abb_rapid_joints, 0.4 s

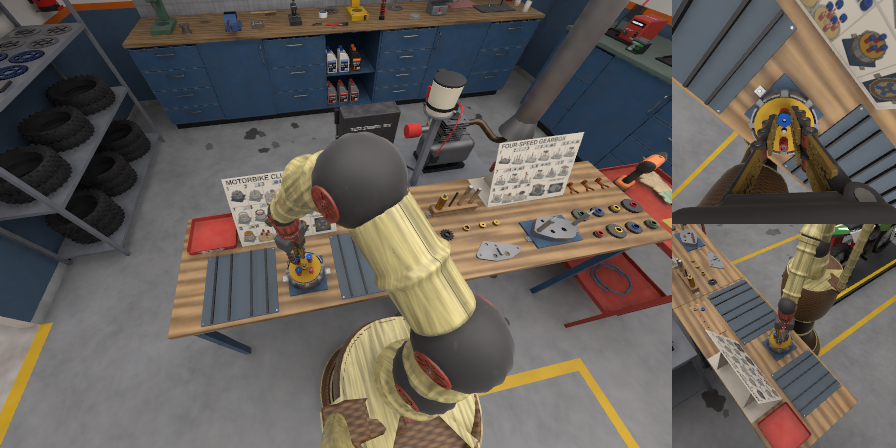R joints -29 9 38 99 0 33 161, 464 241 118, 0 0 -100, 74 -67 0, 21. Torso joints 321. Base. Camera 47 181 925, 55 -11 -83, -20 -98 0
MoveAbsJ [-29.0,9.2,37.9,99.5,0.0,33.0,161.0], vmax, fine, tool0;
g_MoveTo 21.1;
Set_torso [321.3];
Set_base [0.0,0.0,0.0];

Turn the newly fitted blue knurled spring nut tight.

MoveAbsJ [-29.0,9.2,37.8,99.5,0.1,33.1,161.0], vmax, fine, tool0;
g_MoveTo 36.1;
